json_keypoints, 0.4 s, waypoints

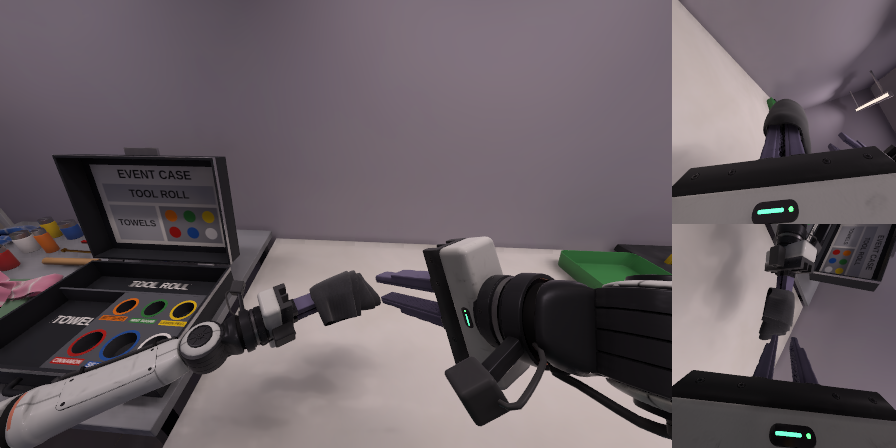R 426 -10 1129, 63 53 -57, 44 37 82, 22. L 491 71 1040, 64 -77 0, -16 -13 98, 5. Base. Head 12 30. Camera 158 19 1392, 85 18 -50, 21 -98 0
{"right": {"points": [350.5, -72.7, 1197.7, 416.4, -17.4, 1111.3, 435.0, -1.7, 1146.1]}, "left": {"points": [413.9, 163.4, 1039.2, 489.0, 69.8, 1051.7, 493.0, 73.0, 1027.6]}, "base": [0.0, 0.0, 0.000], "head": [0.209, 0.523]}

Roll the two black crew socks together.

{"right": {"points": [350.9, -72.8, 1197.9, 416.7, -17.5, 1111.5, 435.4, -1.8, 1146.3]}, "left": {"points": [411.1, 154.5, 1024.8, 488.7, 63.0, 1035.3, 487.7, 62.1, 1014.9]}}
